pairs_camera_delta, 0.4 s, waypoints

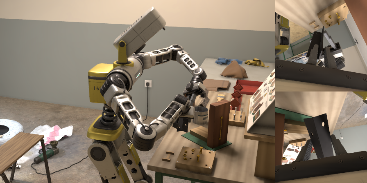R 228 140 1700, 16 43 89, -97 -7 22, 53. L 261 69 1735, -36 77 -52, 58 -25 -78, 18. Base. Camera 1667, 0 -94 -33

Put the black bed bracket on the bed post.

R: position x=+0 y=-1 z=-1 rotation rx=+0.1 ry=+0.0 rz=-0.1 grip=-10 | L: position x=-2 y=+2 z=-3 rotation rx=-0.1 ry=+0.0 rz=-0.1
